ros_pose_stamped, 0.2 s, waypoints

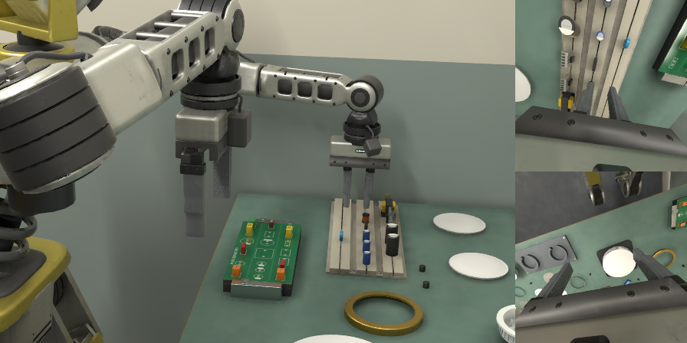R 313 -137 1070, 0 0 -100, 0 100 0, 110. L 446 461 860, -1 -1 -100, -100 -8 1, 26. Base. Camera 527 -961 1411, -18 93 -33, 98 20 2
right_pose: {position: {x: 0.3127, y: -0.1374, z: 1.0697}, orientation: {x: 0.000, y: 1.000, z: 0.000, w: 0.000}}
right_gripper: {position: 0.1100}
left_pose: {position: {x: 0.4457, y: 0.4610, z: 0.8599}, orientation: {x: 0.734, y: -0.679, z: 0.001, w: 0.005}}
left_gripper: {position: 0.0259}
base: {forward: 0.0000, left: 0.0000, turn_left: 0.000}

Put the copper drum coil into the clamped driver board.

right_pose: {position: {x: 0.3126, y: -0.1374, z: 1.0697}, orientation: {x: 0.000, y: 1.000, z: 0.000, w: 0.000}}
left_pose: {position: {x: 0.4629, y: 0.4727, z: 0.8518}, orientation: {x: 0.734, y: -0.679, z: 0.001, w: 0.000}}
